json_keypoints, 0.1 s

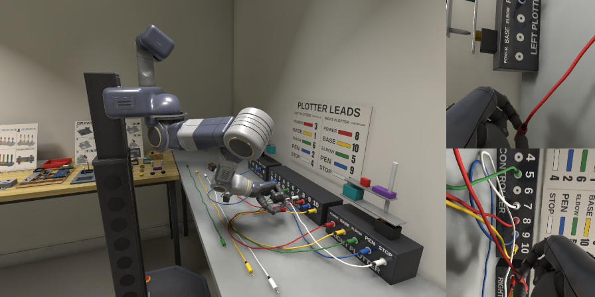R 439 -321 73, 47 -68 -56, 88 44 20, 1, tips 18 36 106, 19 58 108, 7 45 63, -10 43 56, -22 42 51. L 488 380 70, 41 48 -77, -79 61 -5, 1, tips 17 -35 106, 18 -57 108, 6 -45 63, -10 -43 56, -22 -42 51. Base. Camera 41 -918 486, 28 92 -27, 95 -30 -1
{"right": {"points": [383.1, -239.5, 140.4, 430.3, -325.6, 70.5, 448.7, -316.4, 74.8], "thumb": [17.7, 35.6, 106.2], "index": [18.7, 57.8, 108.1], "middle": [6.5, 45.4, 62.5], "ring": [-10.5, 43.4, 56.2], "little": [-22.3, 41.9, 51.1]}, "left": {"points": [437.9, 322.1, 162.5, 479.1, 386.1, 69.1, 496.0, 373.1, 70.1], "thumb": [17.5, -34.9, 106.1], "index": [18.3, -57.4, 108.1], "middle": [6.4, -45.1, 63.0], "ring": [-10.5, -42.9, 55.6], "little": [-22.1, -42.0, 51.0]}, "base": [0.0, 0.0, 0.000]}

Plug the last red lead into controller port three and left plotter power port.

{"right": {"points": [382.8, -282.1, 142.1, 440.8, -359.8, 70.7, 457.1, -349.2, 75.3], "thumb": [20.7, 54.9, 93.8], "index": [22.4, 40.3, 95.8], "middle": [6.6, 45.3, 62.6], "ring": [-10.5, 43.5, 56.1], "little": [-21.4, 41.6, 50.8]}, "left": {"points": [433.7, 285.9, 164.5, 481.5, 342.6, 69.6, 495.5, 328.3, 70.3], "thumb": [18.7, -44.0, 100.9], "index": [19.9, -48.3, 103.0], "middle": [6.4, -44.4, 63.0], "ring": [-10.7, -43.1, 55.2], "little": [-21.7, -42.0, 51.1]}}
